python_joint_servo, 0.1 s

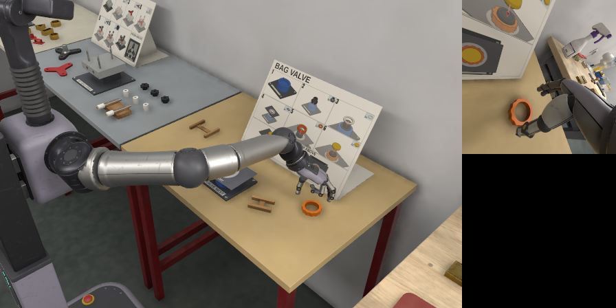R joints 112 58 53 65 73 62 -109, 587 -476 907, 0 0 -100, 55 -83 0, 75, tips 12 -5 104, 20 83 106, 5 83 105, -8 34 55. Torso joints 714. Base. Camera -224 -1060 1766, 53 61 -59, 75 -66 -1
arm.servo_j([1.949, 1.008, 0.929, 1.137, 1.269, 1.088, -1.909])
arm.gripper.move(0.075)
arm.move_thumb(0.012, -0.005, 0.104)
arm.move_index(0.020, 0.083, 0.106)
arm.move_middle(0.005, 0.083, 0.105)
arm.move_ring(-0.008, 0.034, 0.055)
torso.move(0.714)
base.move(0.000, 0.000, 0.000)

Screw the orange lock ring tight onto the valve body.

arm.servo_j([1.943, 1.010, 0.927, 1.142, 1.265, 1.081, -1.902])
arm.gripper.move(0.074)
arm.move_thumb(0.012, -0.002, 0.105)
arm.move_index(0.020, 0.081, 0.106)
arm.move_middle(0.005, 0.081, 0.105)
arm.move_ring(-0.009, 0.034, 0.055)
